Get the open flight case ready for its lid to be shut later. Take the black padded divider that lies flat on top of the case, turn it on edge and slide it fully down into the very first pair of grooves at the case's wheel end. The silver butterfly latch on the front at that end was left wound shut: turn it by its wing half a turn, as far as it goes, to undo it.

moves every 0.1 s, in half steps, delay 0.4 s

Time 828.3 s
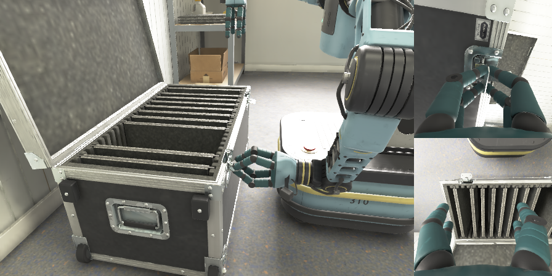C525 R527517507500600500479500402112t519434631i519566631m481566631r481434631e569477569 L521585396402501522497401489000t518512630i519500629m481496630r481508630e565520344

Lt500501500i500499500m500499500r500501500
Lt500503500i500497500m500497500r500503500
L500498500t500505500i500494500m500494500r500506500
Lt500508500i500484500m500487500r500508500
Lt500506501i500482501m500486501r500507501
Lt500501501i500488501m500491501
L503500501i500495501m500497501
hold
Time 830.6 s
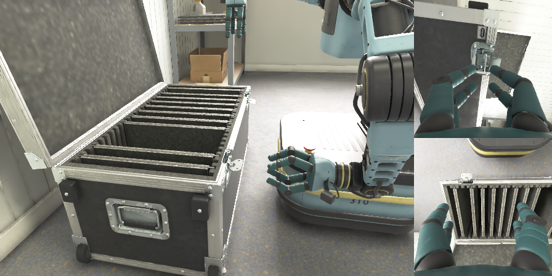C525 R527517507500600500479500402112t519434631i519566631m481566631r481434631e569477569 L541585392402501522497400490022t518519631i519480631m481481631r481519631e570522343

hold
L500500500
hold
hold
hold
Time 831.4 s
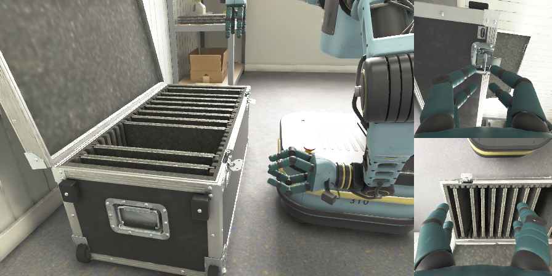C525 R527517507500600500479500402112t519434631i519566631m481566631r481434631e569477569 L542585392402501522497400490022t518519631i519480631m481481631r481519631e570523344

done
